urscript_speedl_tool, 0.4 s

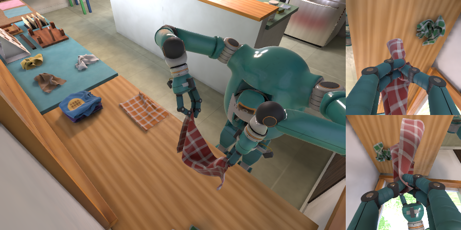R 65 546 492, 27 84 -47, 72 15 68, 0, tips 0 -3 141, 12 6 144, -12 6 144. L 197 641 359, -28 96 -7, -56 -22 -79, 0, tips 0 4 141, 12 -6 144, -12 -9 146. Base. Camera 1761, 0 74 67, 100 0 0

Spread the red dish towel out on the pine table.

speedl(in_tool([-0.066, -0.018, -0.066, 0.24, 0.33, -0.26]), a=5) # right
rq_move(255) # right
set_thumb([0.000, 0.000, 0.000]) # right
set_index([0.000, 0.000, 0.000]) # right
set_middle([0.000, 0.000, 0.000]) # right
speedl(in_tool([0.005, -0.025, 0.099, 0.23, -0.27, 0.16]), a=5) # left
rq_move(255) # left
set_thumb([0.000, 0.000, 0.000]) # left
set_index([0.000, 0.003, 0.000]) # left
set_middle([0.000, 0.000, 0.000]) # left
set_base([0.000, 0.000, 0.000])
